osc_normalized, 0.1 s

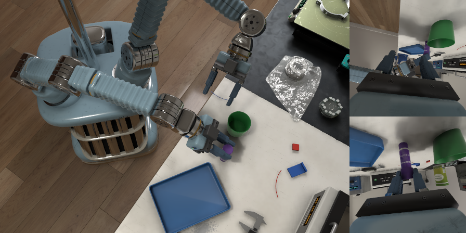R 530 402 82, 43 70 -58, -85 52 0, 30. L 373 410 119, 59 -51 -62, 65 76 0, 67. Camera 778 202 958, -40 8 -91, 19 98 0

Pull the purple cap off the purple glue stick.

[-0.003, -0.004, 0.031, 0.000, 0.000, 0.000, 1.00, 0.000, 0.000, 0.000, 0.000, 0.000, 0.000, -0.43]
